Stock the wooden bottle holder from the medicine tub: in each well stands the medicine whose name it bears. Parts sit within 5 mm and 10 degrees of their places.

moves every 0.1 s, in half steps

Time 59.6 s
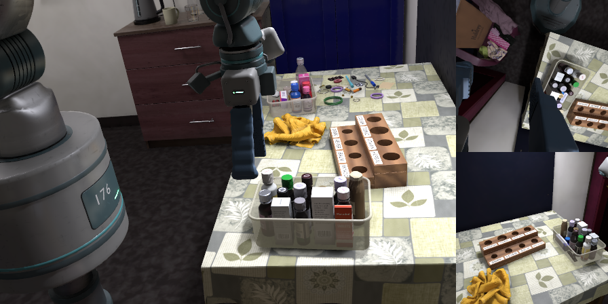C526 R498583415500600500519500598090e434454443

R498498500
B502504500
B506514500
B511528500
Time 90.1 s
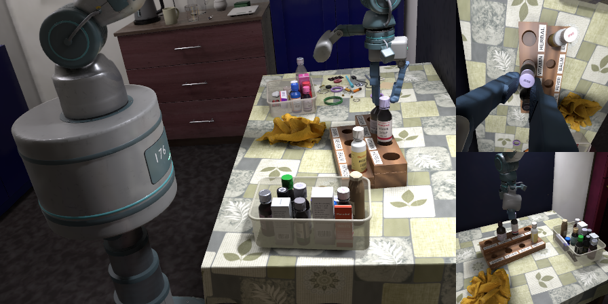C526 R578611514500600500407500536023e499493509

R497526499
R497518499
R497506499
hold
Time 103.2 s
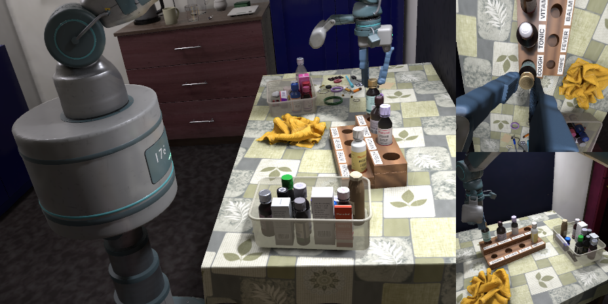C526 R582611550500600499407500536024e499503529

R497514499
hold
R497494499500500500500
R497494499
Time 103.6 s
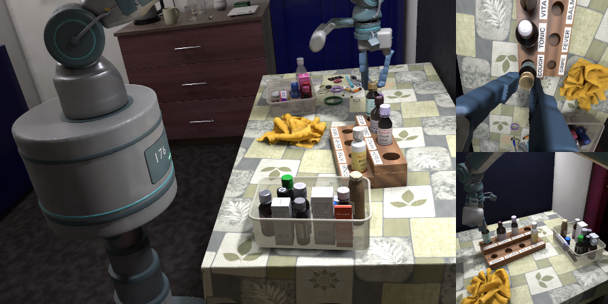C526 R582614551500600500407500536024e500504529

hold
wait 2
R497496497
R496494495
R498494494
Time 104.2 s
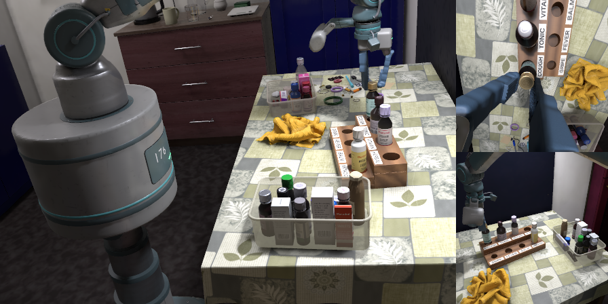C526 R582614550500600500407500536024e500504529

hold
hold
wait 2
R497502499
R497512499
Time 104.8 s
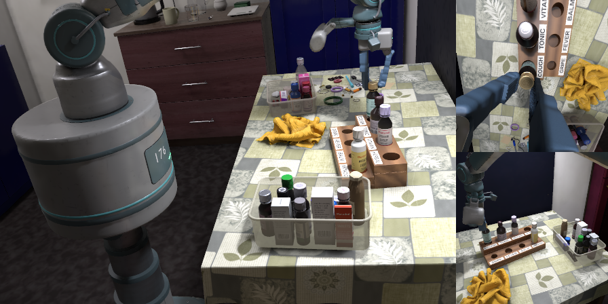C526 R582614550500600500407500536024e500504529

R497524499
R497528499
R497526497
R497516497
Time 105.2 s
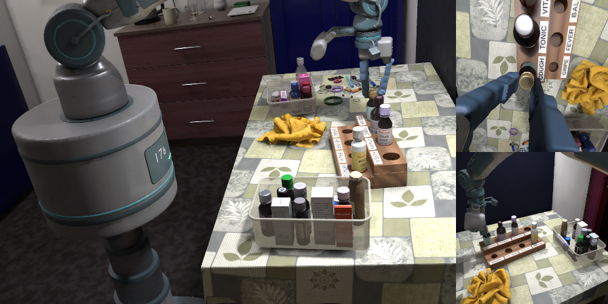C526 R582620550500600500407500536024e501508529

R497506499
hold
R497498499
hold
R497500499500500500513
hold
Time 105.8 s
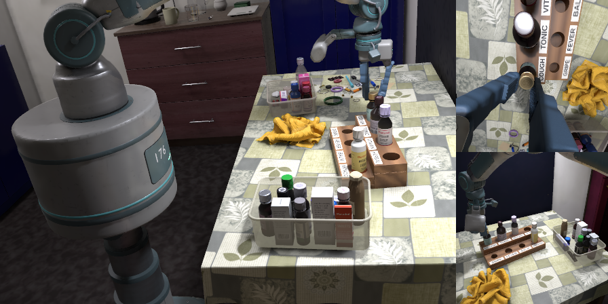C526 R582621550500600499407500536024e501509529

hold
hold
R497496497
hold
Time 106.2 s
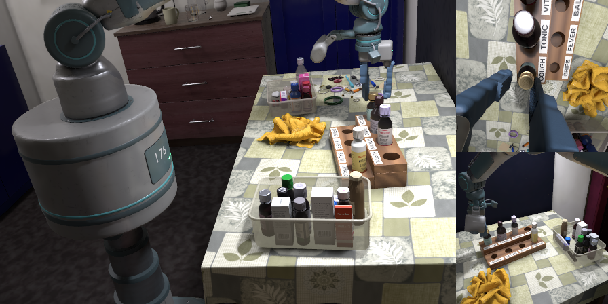C526 R582621550500600499407500536037e501509529

hold
hold
R496480500
R491460499
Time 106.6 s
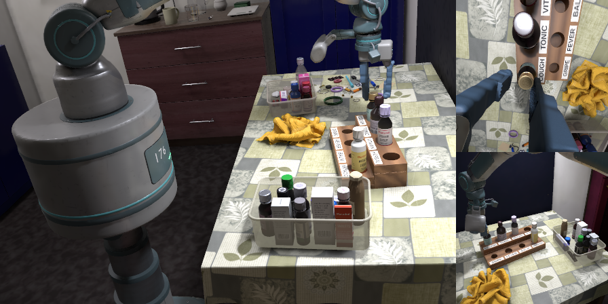C526 R582620550500600499407500536037e501508529

R489436494
R483426485
R471440464
R455466444
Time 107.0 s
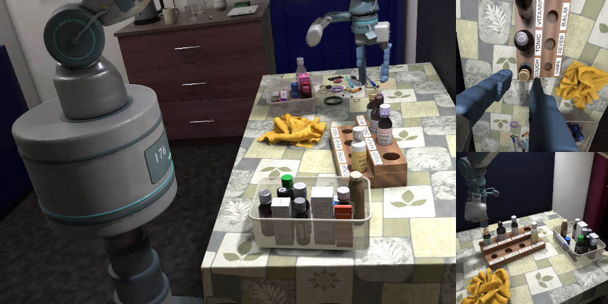C526 R578608547500600500407501536037e497496527

R440490427
R432502419
R429508416
R429508416
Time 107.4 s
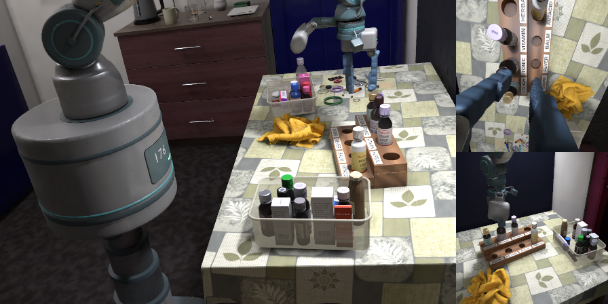C526 R565608531501600500407501536037e491483519

R428510414
R430510413
R430510413
R429508416
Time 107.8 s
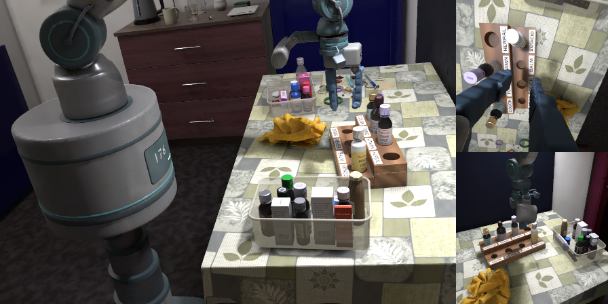C526 R550610513501600500407501536037e486475509

R429510416
R429510416
R428510414
R428508414
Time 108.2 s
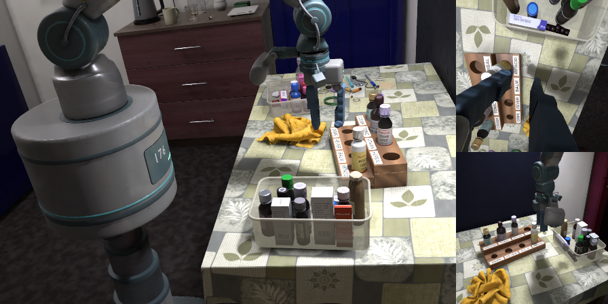C526 R536613495500600500407500536037e482469499

R429510416
R431510415
R431510415
R432510417
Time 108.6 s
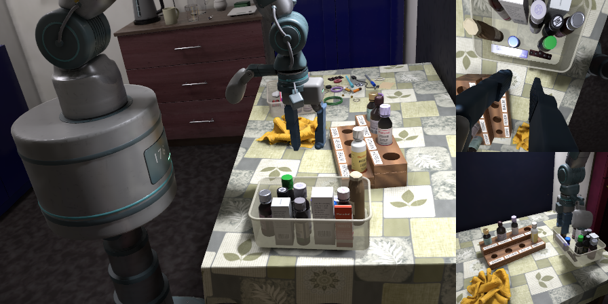C526 R523615480500600500407500536037e478467488

R437516426
R447518439
R465518460
R481514479
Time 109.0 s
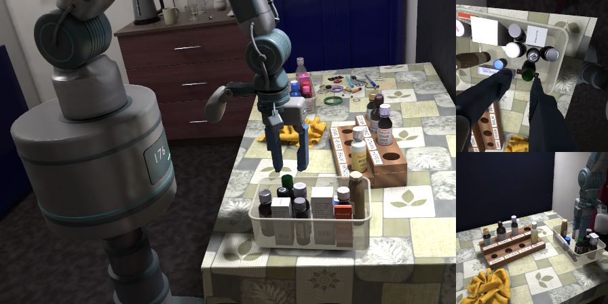C526 R510620464500600500407500536037e476467478

R493508494
hold
hold
hold
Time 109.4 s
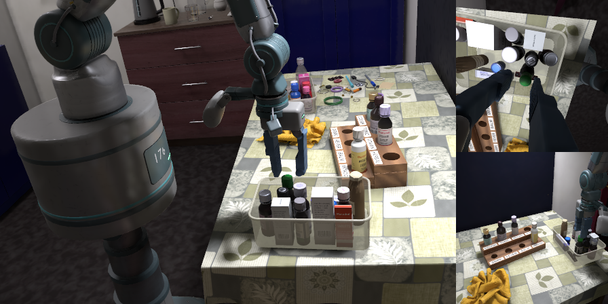C526 R509621463500600500407500536037e476468477

hold
hold
R499498503
R500500504
hold
